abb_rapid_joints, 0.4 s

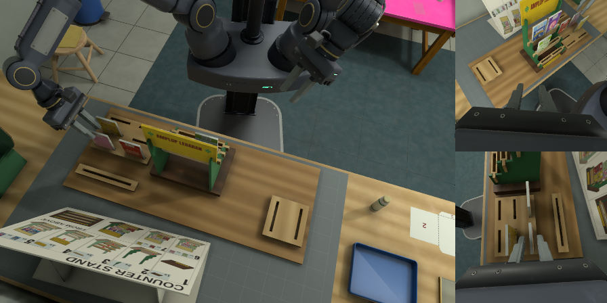R joints 45 32 8 73 7 74 63, 455 -460 113, 12 47 -87, 97 -25 0, 24. L joints 13 3 34 111 1 46 -40, 410 71 274, 30 -47 -83, -84 -54 0, 31. Torso joints 475. Base. Camera 914 -93 874, -48 2 -88, -4 100 5
T_ROB_R: MoveAbsJ [45.1,32.4,7.5,73.3,7.0,74.2,62.9], vmax, fine, tool0;
T_ROB_R: g_MoveTo 23.8;
T_ROB_L: MoveAbsJ [12.8,2.9,34.2,111.5,0.8,46.2,-40.1], vmax, fine, tool0;
T_ROB_L: g_MoveTo 31.2;
Set_torso [474.6];
Set_base [0.0,0.0,0.0];

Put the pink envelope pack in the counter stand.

T_ROB_R: MoveAbsJ [44.7,33.2,7.4,75.3,7.1,71.2,62.7], vmax, fine, tool0;
Set_base [-0.1,-0.1,0.0];
